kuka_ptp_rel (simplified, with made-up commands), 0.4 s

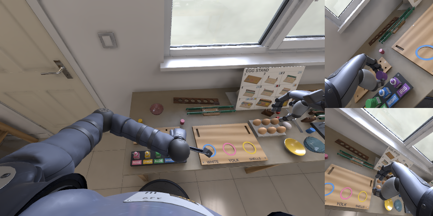R joints 81 93 -74 128 73 -65 39, 439 -381 1141, 0 0 -100, 100 0 0, 29, tips 15 25 124, 23 69 125, 6 69 125, -10 40 66, -22 39 59. L joints 53 13 -98 118 14 -102 100, 362 -41 915, 0 0 -100, -100 2 0, 19, tips 15 -28 124, 24 -62 126, 6 -62 125, -10 -42 56, -22 -41 51. Torso joints 802. Base. Head 9 53. Camera 124 11 1505, 60 9 -79, 15 -99 0

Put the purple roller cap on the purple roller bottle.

R: PTP_REL {A1 -0.03, A2 -0.02, A3 -0.03, A4 0.02, A5 -0.06, A6 0.03, A7 0.05}
R: GRIP(29.1)
L: PTP_REL {A1 -1.55, A2 -2.96, A3 -0.77, A4 0.21, A5 -1.15, A6 -3.15, A7 1.27}
L: GRIP(4.0)
